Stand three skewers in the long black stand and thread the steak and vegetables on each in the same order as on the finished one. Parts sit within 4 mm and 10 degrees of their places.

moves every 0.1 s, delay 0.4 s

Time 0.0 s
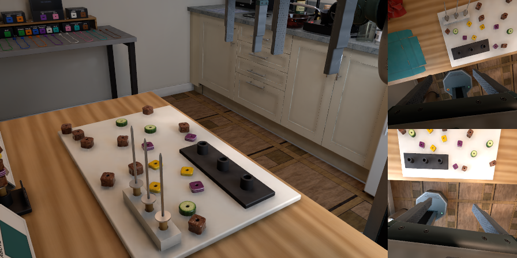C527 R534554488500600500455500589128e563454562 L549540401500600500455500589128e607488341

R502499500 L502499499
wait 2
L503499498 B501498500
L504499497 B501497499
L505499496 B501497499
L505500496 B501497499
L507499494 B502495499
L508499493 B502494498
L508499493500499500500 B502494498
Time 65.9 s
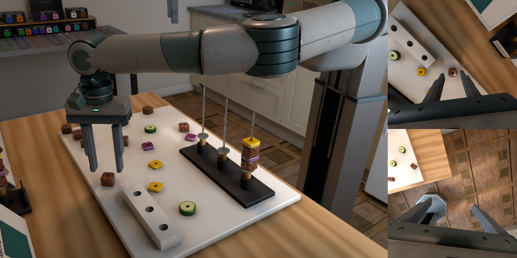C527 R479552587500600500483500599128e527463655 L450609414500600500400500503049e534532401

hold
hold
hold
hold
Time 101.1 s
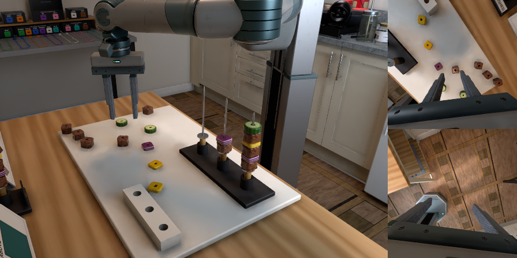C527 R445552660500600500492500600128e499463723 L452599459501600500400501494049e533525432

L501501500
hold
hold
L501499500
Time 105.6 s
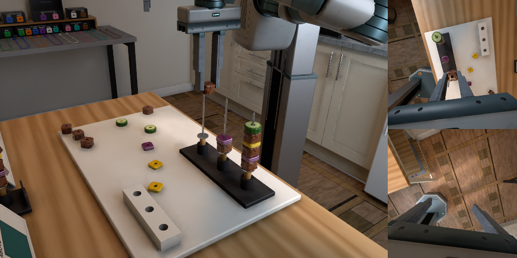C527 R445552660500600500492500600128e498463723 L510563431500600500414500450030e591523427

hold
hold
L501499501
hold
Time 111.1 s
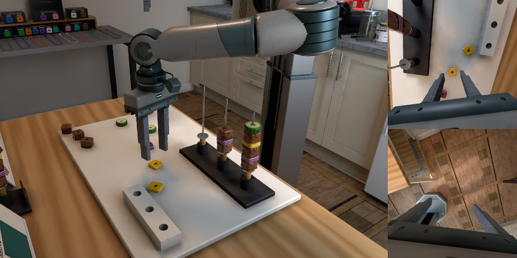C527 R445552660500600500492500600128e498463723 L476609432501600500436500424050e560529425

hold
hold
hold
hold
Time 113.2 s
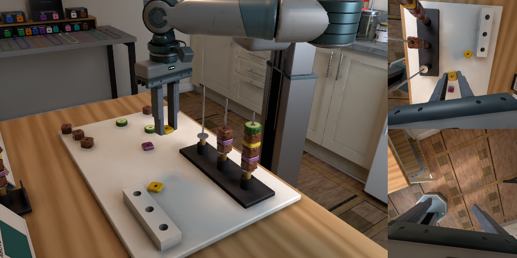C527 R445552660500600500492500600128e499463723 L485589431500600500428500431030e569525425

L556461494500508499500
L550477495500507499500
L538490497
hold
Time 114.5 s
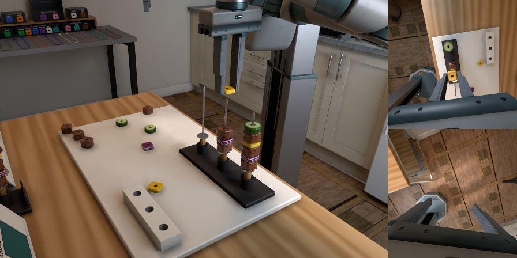C527 R445552660500600500492500600128e498463723 L518564427500600500416500445030e599525428

L501529501
Re498500499 L501539501e508506502
L501547501
L501544501
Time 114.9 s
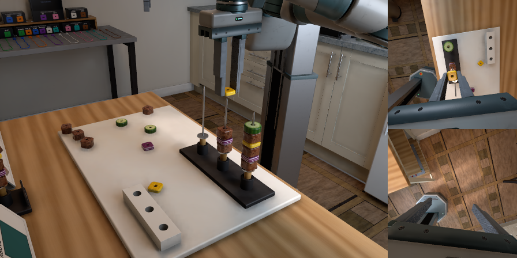C527 R445552660500600500492500600128e498463723 L519566427501600500416501445030e599525428

L501534501
L501519501
hold
hold
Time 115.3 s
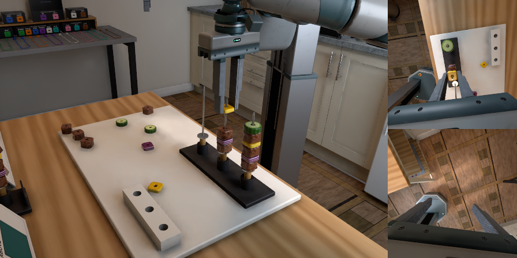C527 R445552660500600500492500600128e498463723 L519578427501600500416501445030e601527429

hold
hold
L501498501500500500519
L501496501
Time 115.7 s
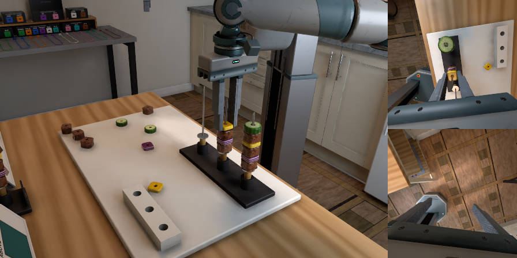C527 R445552660500600500492500600128e498463723 L519587427501600500416501445030e603527430

L501485501
L500472501500501500500
L497454502500504500500
L493441503500508500500
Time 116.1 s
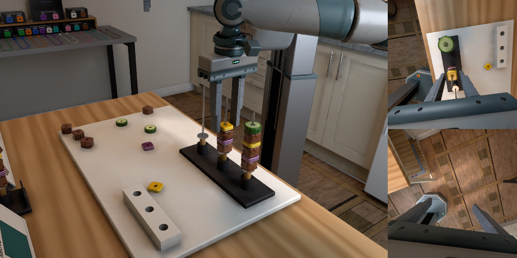C527 R445552660500600500492500600128e498463723 L519587427501600500416501445049e603527430

L481441507500511500500
L467451512500513500500
L451475517500514500500
L441497520500514500500
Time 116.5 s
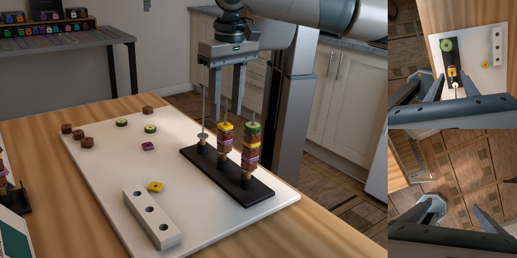C527 R445552660500600500492500600128e498463723 L518577427500600500415500447049e602527429

L437515522500514500500
L437525522500514500500e442493497
L437529522499514501500e442495499
L437531521499514501500e440495502
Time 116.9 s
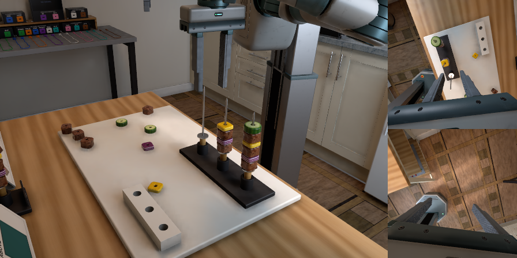C527 R445552660500600500492500600128e498463723 L507563431500600500408500460049e590523426

L438532521500514501500
L437533521500513501500
L438533521500513501500
L438533521500514501500
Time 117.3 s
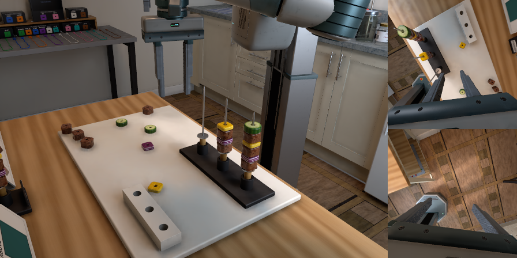C527 R445552660500600500492500600128e498463723 L486571437501600500403501475049e570521425

L438532521500514501500
L437532521499514501500
L437533521499514501500
L437533521499514501500e438511527
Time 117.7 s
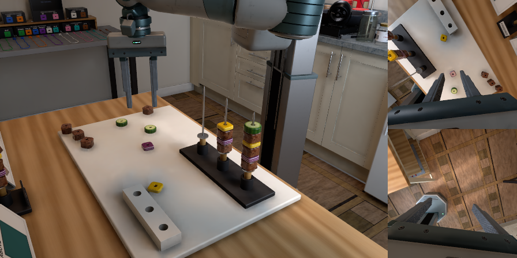C527 R445552660500600500492500600128e498463723 L465582444501600500401501490049e551521427

L439535520500514501500e441512530
L443535519500513501500
L457535514500509501500
L472531509499506502500
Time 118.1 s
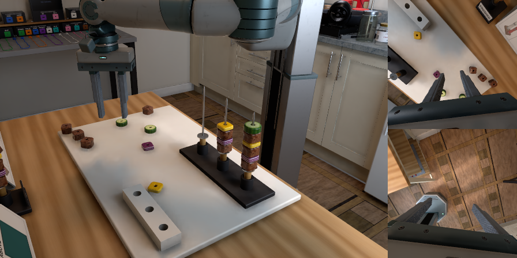C527 R445552660500600500492500600128e499463723 L445593451502600500400501506049e530524433

L487522504
hold
L500503500500500501500
hold
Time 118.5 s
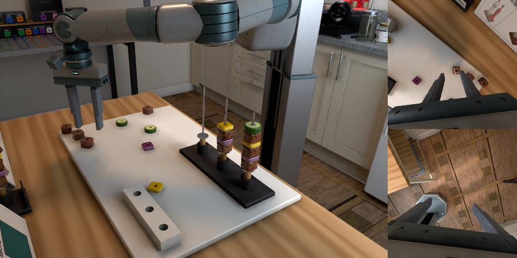C527 R445552660500600500492500600128e499463723 L427604457502600500402502519049e512528442

hold
hold
hold
L501499499
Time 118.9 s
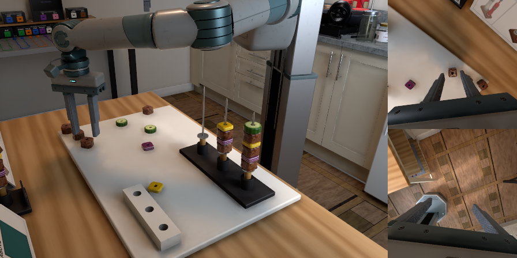C527 R445552660500600500492500600128e499463723 L425609457500600500402500520049e509531445

hold
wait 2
L501506500
L501513500
L501518500
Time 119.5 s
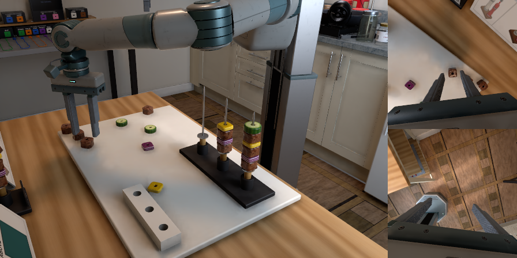C527 R445552660500600500492500600128e499463723 L425609457500600500402500520049e509531444

L501518501
L501512501
L501506501
L501501500
hold
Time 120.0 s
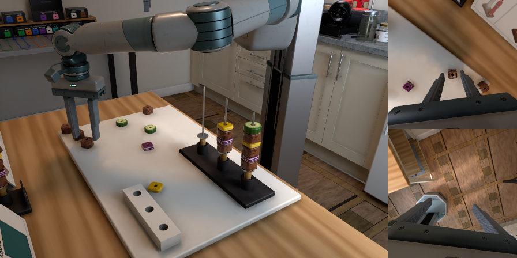C527 R445552660500600500492500600128e499463723 L425612457500600500402500520049e509533445

hold
L501499500500500500478
hold
hold
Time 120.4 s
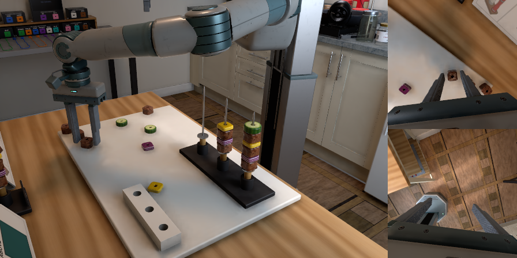C527 R445552660500600500492500600128e499463723 L425616457500600500402500520049e509534445

hold
L503493500
L506483499
L517471495500497500500
L532464490500492500500
L547462486500488500500
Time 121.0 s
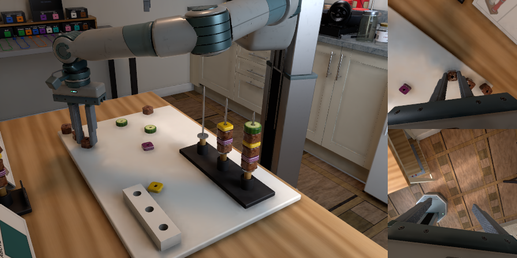C527 R445552660500600500492500600128e499463723 L425616457500600500402500520030e509534445

L556462483500486500500
L560464482500486500500
L560465481501485500500
L561466481501485499500
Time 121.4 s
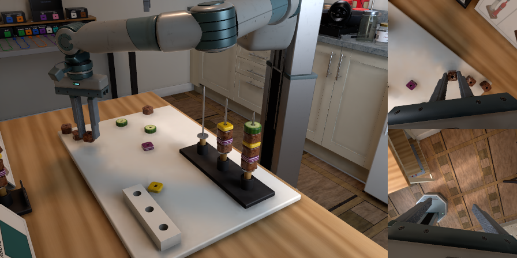C527 R445552660500600500492500600128e499463723 L428610456500600500402500519029e513531442

L561466481501485499500
L561466481500485499500
L561466481500485499500
L561466482500485499500
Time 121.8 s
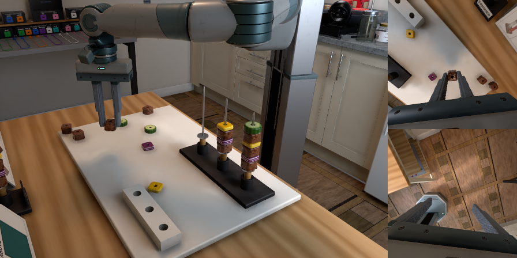C527 R445552660500600500492500600128e499463723 L445598451499600499400499504029e531526432

L561466482500485499500
L561466482500485499500
L561466481500485499500
L561466481501485499500
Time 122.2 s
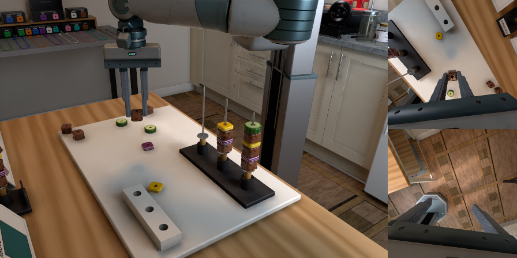C527 R445552660500600500492500600128e499463723 L466586444500600500401500485029e550523427

L561466481501486499500
L562469481500486499500
L562472481500486499500
L557478483500487500500
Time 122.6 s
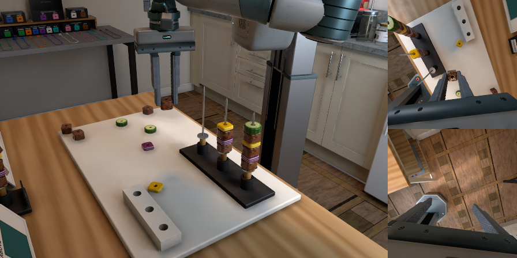C527 R445552660500600500492500600128e498463723 L486575437500600499405500468029e569522425

L548485486500490500500
L535491491500494499500e526507505
Re499497497 L520496496500497499500e512506503
hold
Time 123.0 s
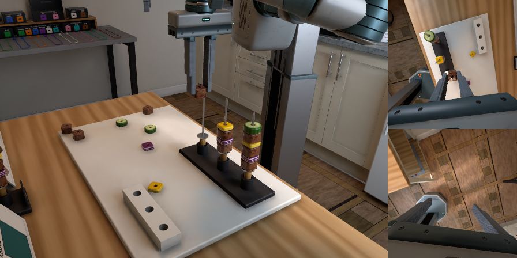C527 R445552660500600500492500600128e498463723 L505565431500600500411500454029e587523426

hold
hold
hold
L501504501
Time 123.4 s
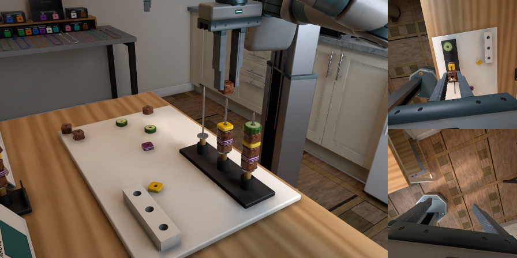C527 R445552660500600500492500600128e498463723 L518562427500600500416500446029e598525428

L500511501
L500519501
L500525501
L501535501
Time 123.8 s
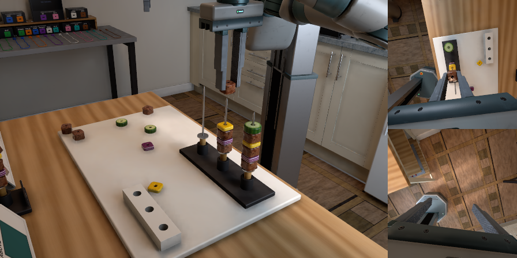C527 R445552660500600500492500600128e498462723 L519562427500600500416500445029e598525428

L501542501
L501539501
L502529501
L502516501
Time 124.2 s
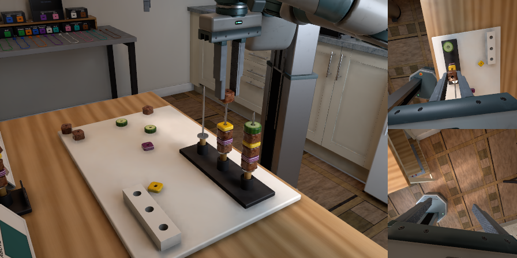C527 R445552660500600500492500600128e498462723 L519568427501600500416501445029e599526429

L501507501
hold
hold
hold
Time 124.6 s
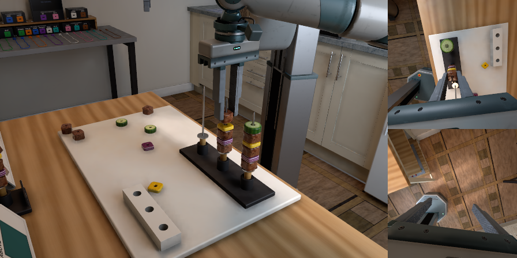C527 R445552660500600500492500600128e498462723 L519580427501600500416501445029e602527429

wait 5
L500498502500500500526
L500495502
L500485502
L499473503
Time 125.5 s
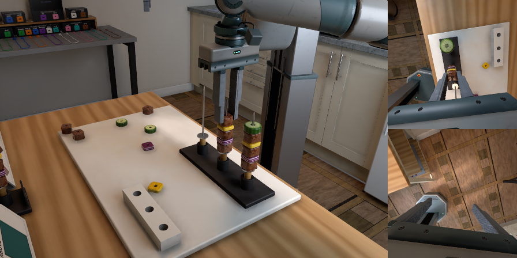C527 R445552660500600500492500600128e498462723 L519582427500600500416500445029e603527430

L491460512500499500500
L481452522500498500500
L469455534500498500500
L461464542500497500500
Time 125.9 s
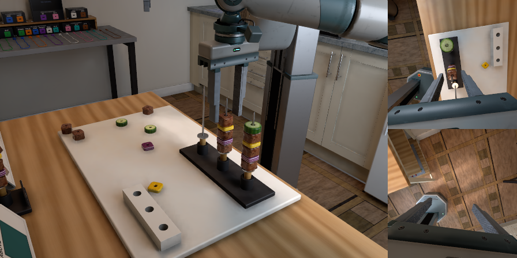C527 R445552660500600500492500600128e498462723 L519579427501600500416501446055e602527429

L457484547
L456503549500497500500
L457522549500497500500
L458533547500497500500e452496498
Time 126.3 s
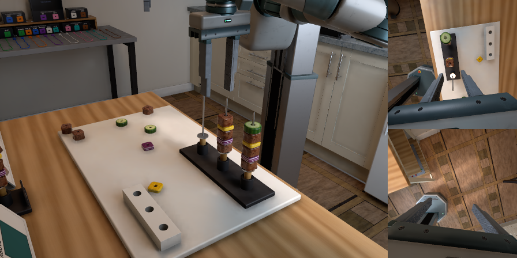C527 R445552660500600500492500600128e498462723 L512566434500600500417500444055e595524427

L461541544500497500500e452498500
L462543542e453501501
L463545541501497501500e453504503
L463546541501497501500e450506505
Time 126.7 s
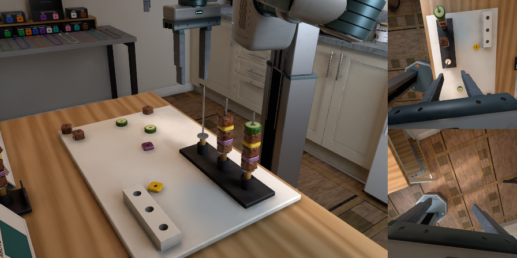C527 R445552660500600500492500600128e498462723 L497567449501600500419500441055e577521425

L463547541501497501500
L463547541500497501500
L464548540500497501500
L467548537
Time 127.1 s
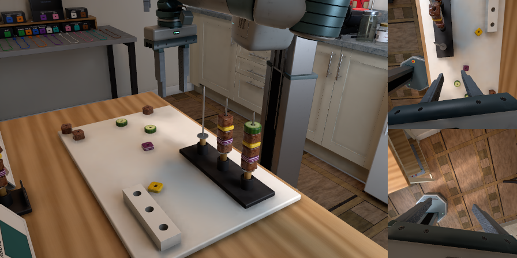C527 R445552660500600500492500600128e499462723 L485581463501600500421501439055e562521425

L475543528500498501500
L484536518
L493524509
hold
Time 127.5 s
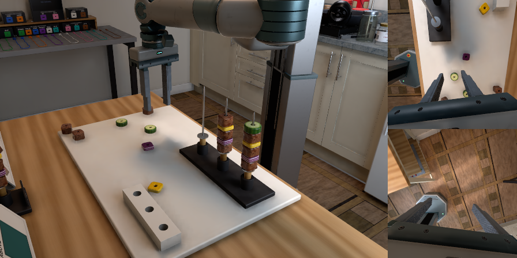C527 R445552660500600500492500600128e499462723 L472597476501600500423501436055e544525428

hold
hold
hold
L501499500
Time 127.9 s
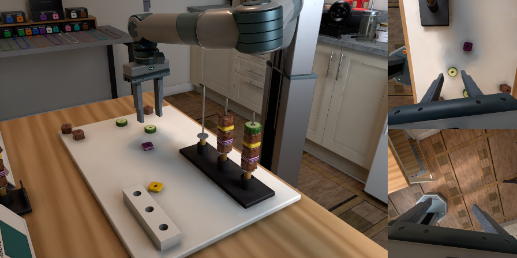C527 R445552660500600500492500600128e499462723 L467608482501600500424501435055e534530431

hold
hold
L502499499
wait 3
L501509500
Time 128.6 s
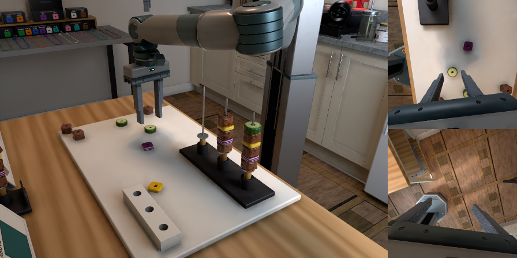C527 R445552660500600500492500600128e499462723 L467609482500600500424500435055e534531431

L501518500
L501525500e496509502
L500525500e497507501
L500518500
hold
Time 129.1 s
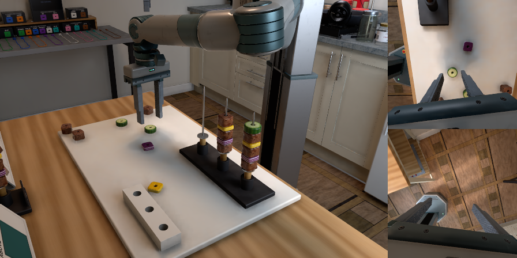C527 R445552660500600500492500600128e499462723 L467609482500600500424500435055e535531431

hold
hold
hold
L502499501500500500479
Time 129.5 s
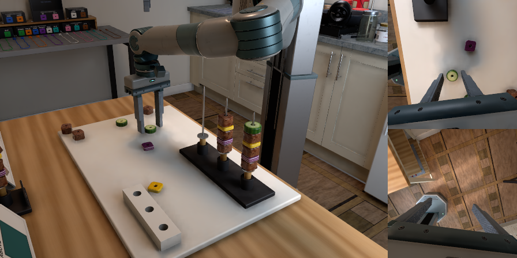C527 R445552660500600500492500600128e499463723 L467617481501600500424500435055e534533432

hold
hold
L501499500
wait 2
L502493499
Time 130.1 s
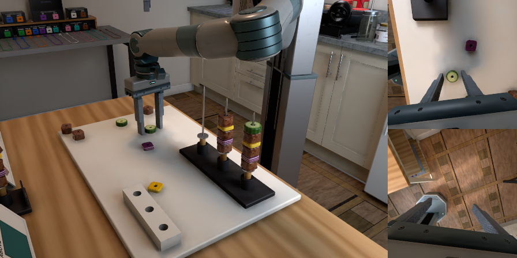C527 R445552660500600500492500600128e499463723 L467618482500600500424500435055e534533432

L503482498
L509468492
L517456484
L525448475
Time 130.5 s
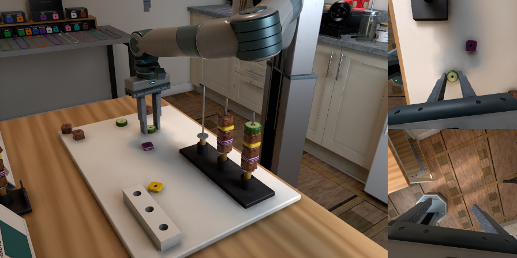C527 R445552660500600500492500600128e499463723 L467618481501600500424500435036e534533432

L530446470
L532445467
L533446467
L533446467
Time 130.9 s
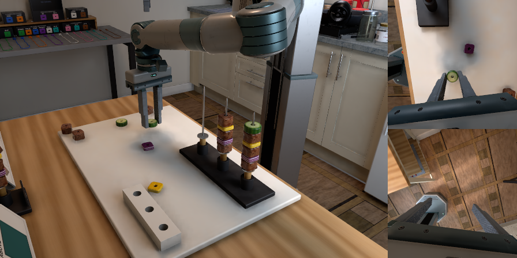C527 R445552660500600500492500600128e499463723 L469610479500600500424500435036e537530430

L533447467
L534447467
L534447466
L535449464
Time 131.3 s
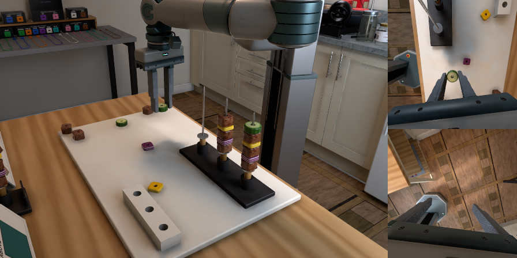C527 R445552660500600500492500600128e499463723 L479593469500600500424500435036e552525426

L537452462
L541462459
L544475456
L547488453
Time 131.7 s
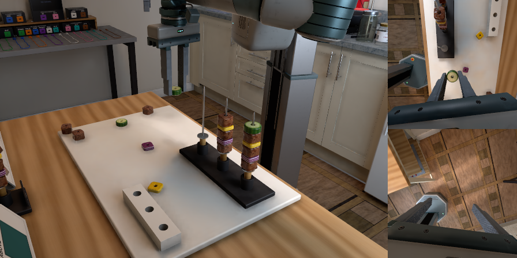C527 R445552660500600500492500600128e499463723 L489576458500600500424500435036e567522425

L548500452
L544506456
L537508464
Re499499499 L526506475e523508505
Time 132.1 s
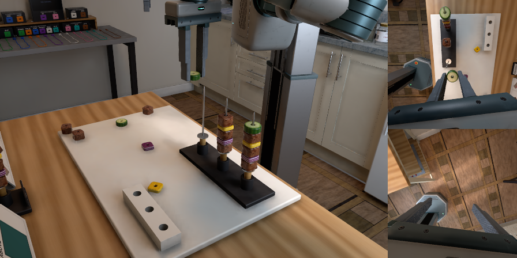C527 R445552660500600500492500600128e499463723 L501562445500600500424500435036e580521425

hold
hold
hold
hold
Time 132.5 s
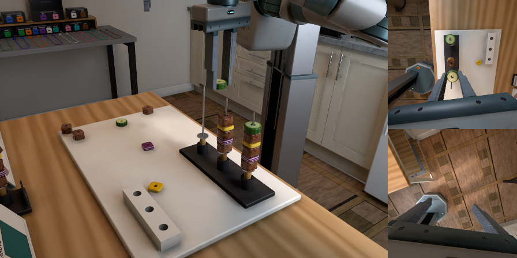C527 R445552660500600500492500600128e499463723 L515563430500600500424500435036e595524428

hold
hold
hold
hold
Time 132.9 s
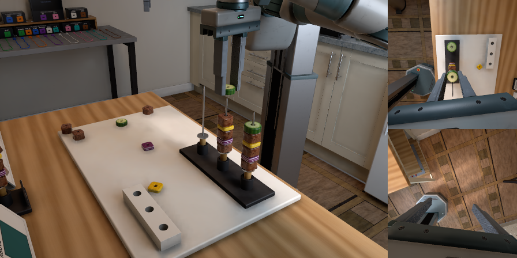C527 R445552660500600500492500600128e498462723 L519564426500600500424500435036e599526428

hold
L501499502
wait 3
L501503501
L500509501
L500514501
L500518501
L501523501
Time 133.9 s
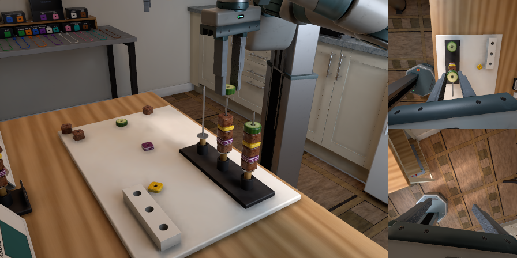C527 R445552660500600500492500600128e499462723 L519564427500600500424500435036e599526428

L501527501
L501525501
L501520501
hold
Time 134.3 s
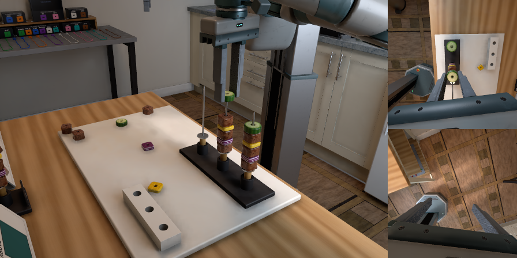C527 R445552660500600500492500600128e498462722 L519569427501600500424500435036e600526429

hold
hold
hold
L501499501500500500516
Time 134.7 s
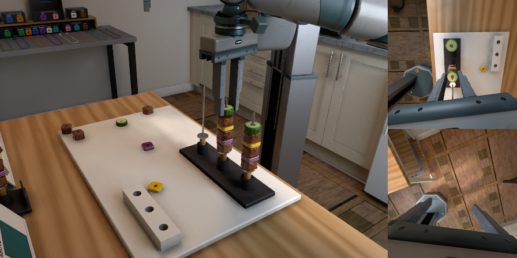C527 R445552660500600500492500600128e498462722 L519577427501600500424500435036e601527429

L501497502
L499489504
L495482510500501500500
L484483525500507500500
L473491542500514500500
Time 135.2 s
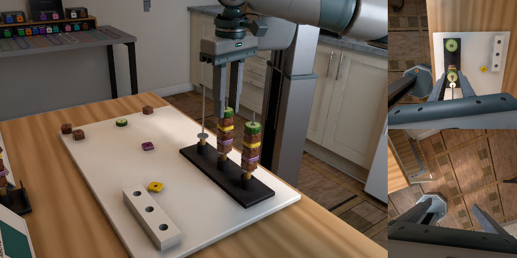C527 R445552660500600500492500600128e498462722 L519578427501600500424500435036e602527429

L465502554500520500500
L462510559500523500500
L462516560501525500500
L463519560501525501500
